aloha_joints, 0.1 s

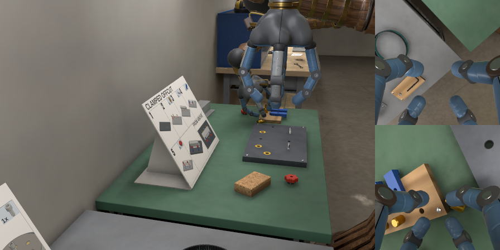R joints 36 84 -107 101 94 -99 52, 549 -199 881, -38 -28 -88, 88 19 -44, 40, tips 0 -30 179, 30 0 179, 0 29 179, -29 0 179. L joints 0 99 77 106 -102 -100 -18, 439 679 1184, 0 0 -100, 0 -100 0, 60, tips 0 40 179, 40 0 179, 0 -40 179, -39 0 179. Torso joints 331. Base. Camera 395 1501 1397, 27 -91 -33, -96 -28 -1
[-0.001, 1.726, 1.336, 1.854, -1.783, -1.749, -0.319, 0.31, 0.000, 0.040, 0.179, 0.040, 0.000, 0.179, 0.000, -0.040, 0.179, -0.039, 0.000, 0.179, 0.631, 1.462, -1.866, 1.768, 1.648, -1.732, 0.906, 0.20, 0.000, -0.030, 0.179, 0.030, 0.000, 0.179, 0.000, 0.029, 0.179, -0.029, 0.000, 0.179, 0.331, 0.000, 0.000, 0.000]

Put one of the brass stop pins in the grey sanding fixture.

[0.000, 1.727, 1.337, 1.854, -1.783, -1.749, -0.319, 0.31, 0.000, 0.040, 0.179, 0.040, 0.000, 0.179, 0.000, -0.040, 0.179, -0.040, 0.000, 0.179, 0.619, 1.460, -1.869, 1.751, 1.654, -1.741, 0.942, 0.20, 0.000, -0.031, 0.179, 0.030, 0.000, 0.179, 0.000, 0.030, 0.179, -0.030, 0.000, 0.179, 0.331, 0.000, 0.000, 0.000]
